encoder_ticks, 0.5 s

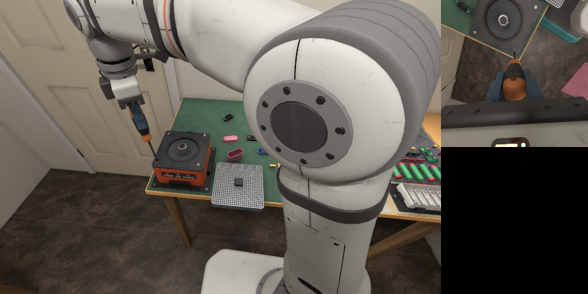R joints -55 13 85 0 83 -68, 343 406 267, 0 -1 -100, -84 -54 0, 31. Torso joints 352. Base. Head 8 48. Camera 1 161 580, 66 9 -74, 14 -99 0
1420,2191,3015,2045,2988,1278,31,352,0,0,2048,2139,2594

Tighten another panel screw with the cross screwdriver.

1425,2194,3018,2047,2982,2039,22,352,0,0,2048,2139,2594
